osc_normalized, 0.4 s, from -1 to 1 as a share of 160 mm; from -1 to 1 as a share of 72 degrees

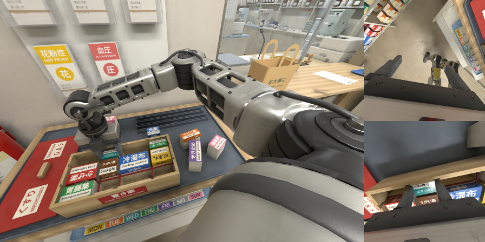R 473 -87 71, 0 0 -100, -50 -87 0, 51. L 289 350 196, 0 0 -100, 17 -99 0, 110. Base. Head -46 41. Camera 98 -61 466, 53 -55 -65, -72 -69 0

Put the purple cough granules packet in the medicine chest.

[-0.001, 0.002, 0.017, 0.000, 0.000, 0.000, -0.13, 0.000, 0.000, 0.000, 0.000, 0.000, 0.000, -1.00, 0.000, 0.000, 0.000, 0.000, 0.000]
